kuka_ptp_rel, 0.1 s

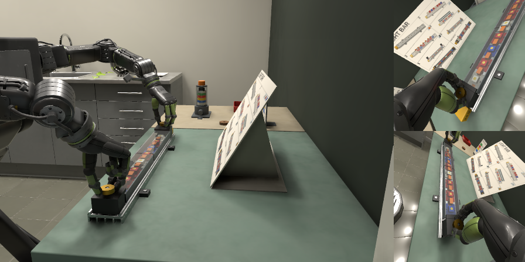R joints 100 67 -109 97 116 -51 -42, 479 -290 70, -1 -2 -100, 50 87 -2, 20, tips 17 30 124, 24 63 125, 7 66 126, -10 40 61, -21 41 55. L joints 101 68 -111 113 78 -44 20, 478 260 69, -1 0 -100, -87 50 1, 22, tips 15 -29 124, 24 -66 125, 6 -66 125, -10 -40 61, -21 -40 56. Torso joints 385. Base. Camera 743 -875 368, -12 95 -28, 99 12 0

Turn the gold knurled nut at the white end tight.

R: PTP_REL {A1 1.86, A2 0.93, A3 -1.64, A4 3.22, A5 -7.55, A6 2.04, A7 12.78}
R: GRIP(5.4)
L: PTP_REL {A1 0.66, A2 -0.75, A3 -0.57, A4 -3.04, A5 9.76, A6 -0.54, A7 -14.55}
L: GRIP(6.5)
L: SET_thumb({thumb_x 0.9, thumb_y -2.7, thumb_z -1.0})
L: SET_ring({ring_x 0.1, ring_y -0.5, ring_z -1.5})
L: SET_little({little_x -0.4, little_y 0.0, little_z -1.3})
SET_torso({t1 -2.4})
